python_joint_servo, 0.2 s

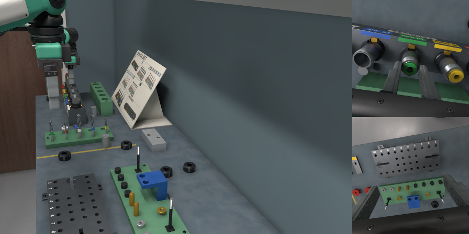R joints 127 77 -109 115 -76 102 -141, 461 -425 334, 0 0 -100, 0 100 0, 110. L joints 101 59 -112 102 -87 77 -139, 576 353 147, 0 -1 -100, 2 100 -1, 30. Torso joints 702. Base. Camera 436 -1146 568, 39 84 -38, 91 -40 6
right.servo_j([2.212, 1.340, -1.898, 2.013, -1.318, 1.774, -2.466])
right.gripper.move(0.110)
left.servo_j([1.769, 1.026, -1.949, 1.788, -1.513, 1.338, -2.421])
left.gripper.move(0.030)
torso.move(0.702)
base.move(0.000, 0.000, 0.000)

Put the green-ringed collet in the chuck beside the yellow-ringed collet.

left.gripper.move(0.042)
